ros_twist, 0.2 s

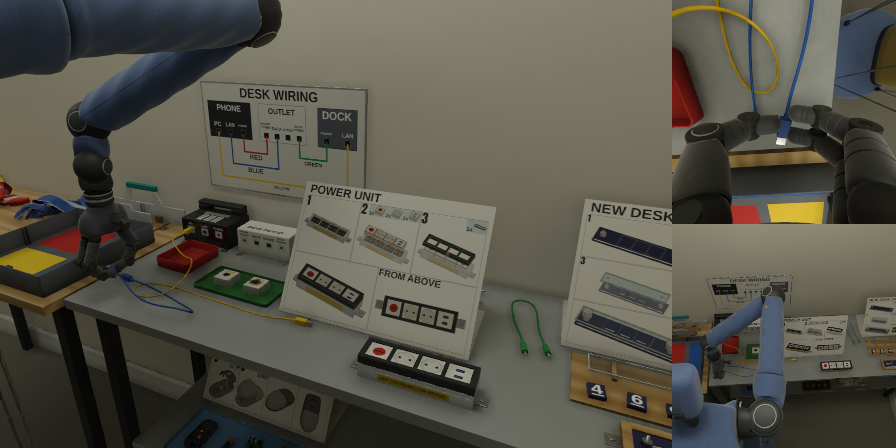R 502 51 51, 0 0 -100, -99 15 0, 7, tips 0 -15 158, 15 14 159, -15 15 160. Base. Camera -196 -862 593, 84 39 -38, 42 -91 0

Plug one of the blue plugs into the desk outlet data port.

twist: {linear: {x: 0.091, y: -0.113, z: 0.102}, angular: {x: 0.04, y: 0.03, z: -0.68}}
gripper: {position: 0.000}
thumb: {thumb_x: 0.000, thumb_y: 0.000, thumb_z: 0.000}
index: {index_x: 0.000, index_y: 0.000, index_z: 0.000}
middle: {middle_x: 0.000, middle_y: 0.000, middle_z: 0.000}
cmd_vel: {linear: {x: 0.000, y: 0.000}, angular: {z: 0.00}}
